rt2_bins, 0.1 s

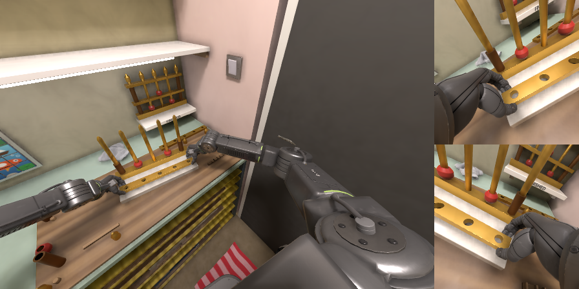R 616 -146 56, -2 31 -95, 100 7 0, 27, tips 13 20 104, 20 60 105, 6 60 105, -8 34 50, -18 34 46. L 593 158 57, 2 -31 -95, -100 -7 0, 27, tips 13 -20 104, 20 -60 105, 5 -60 105, -8 -33 50, -18 -33 46. Base. Camera 129 -39 592, 66 -34 -67, -46 -89 0

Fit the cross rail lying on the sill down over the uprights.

0 128 128 129 128 128 128 217 128 128 128 128 128 128 128 128 128 128 128 127 128 128 127 128 128 128 128 128 128 217 128 128 128 128 128 128 128 128 128 128 127 128 128 127 127 128 128 128
